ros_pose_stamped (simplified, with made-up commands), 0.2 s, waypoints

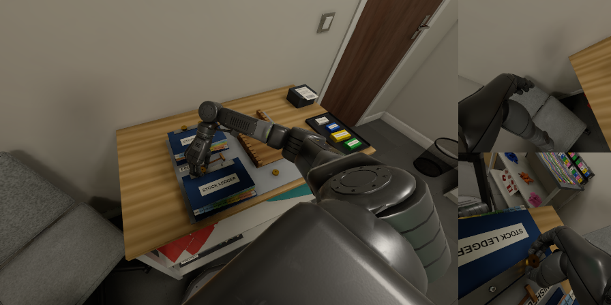R 427 -216 84, -1 -1 -100, -34 94 0, 20, tips 15 30 124, 24 63 125, 6 66 125, -10 40 64, -22 39 58. L 525 173 441, 0 0 -100, -100 0 0, 96, tips 15 12 123, 21 -106 124, 4 -106 125, -13 -107 122, -28 -104 102. Base. Head -38 50. Camera 55 -48 662, 50 -40 -77, -62 -79 0
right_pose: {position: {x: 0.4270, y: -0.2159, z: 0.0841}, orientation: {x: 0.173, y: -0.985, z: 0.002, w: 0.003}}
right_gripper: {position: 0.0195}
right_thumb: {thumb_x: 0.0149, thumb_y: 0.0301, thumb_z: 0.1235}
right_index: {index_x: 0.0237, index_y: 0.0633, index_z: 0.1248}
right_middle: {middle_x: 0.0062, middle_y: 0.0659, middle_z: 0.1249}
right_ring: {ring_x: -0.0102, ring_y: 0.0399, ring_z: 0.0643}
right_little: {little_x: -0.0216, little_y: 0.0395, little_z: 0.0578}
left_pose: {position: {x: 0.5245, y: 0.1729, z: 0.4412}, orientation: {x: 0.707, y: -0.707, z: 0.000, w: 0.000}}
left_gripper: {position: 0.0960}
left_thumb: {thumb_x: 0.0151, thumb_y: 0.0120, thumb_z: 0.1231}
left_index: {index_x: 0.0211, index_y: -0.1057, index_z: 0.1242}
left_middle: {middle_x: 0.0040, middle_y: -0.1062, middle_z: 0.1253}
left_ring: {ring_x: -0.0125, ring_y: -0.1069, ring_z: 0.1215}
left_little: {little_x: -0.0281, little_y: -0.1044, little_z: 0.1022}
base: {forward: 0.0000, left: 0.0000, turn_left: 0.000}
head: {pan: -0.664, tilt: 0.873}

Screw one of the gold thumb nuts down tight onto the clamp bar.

right_pose: {position: {x: 0.4275, y: -0.2156, z: 0.0851}, orientation: {x: -0.291, y: -0.957, z: 0.002, w: -0.001}}
right_gripper: {position: 0.0031}
right_thumb: {thumb_x: 0.0181, thumb_y: 0.0528, thumb_z: 0.1153}
right_index: {index_x: 0.0216, index_y: 0.0513, index_z: 0.1208}
right_middle: {middle_x: 0.0054, middle_y: 0.0538, middle_z: 0.1197}
right_ring: {ring_x: -0.0102, ring_y: 0.0399, ring_z: 0.0602}
right_little: {little_x: -0.0206, little_y: 0.0405, little_z: 0.0547}
left_pose: {position: {x: 0.5246, y: 0.1732, z: 0.4409}, orientation: {x: 0.707, y: -0.707, z: 0.000, w: 0.000}}
base: {forward: 0.0002, left: 0.0005, turn_left: 0.000}
